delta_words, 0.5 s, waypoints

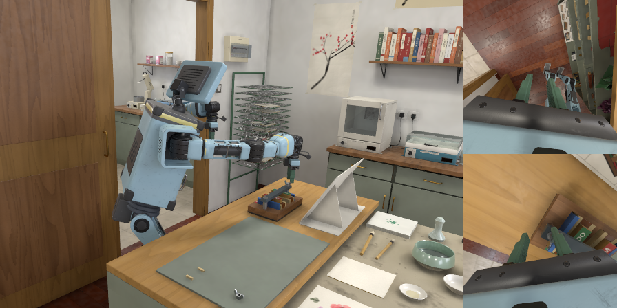R 344 620 1836, -1 100 0, 12 0 -99, 45. L -102 502 2165, 0 100 0, 33 0 -94, 30. Base. Camera 742, 1 26 97, 100 -4 0

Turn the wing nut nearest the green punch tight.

R left 46 near 12 ccw 15 open 1 L near 1 B500500500
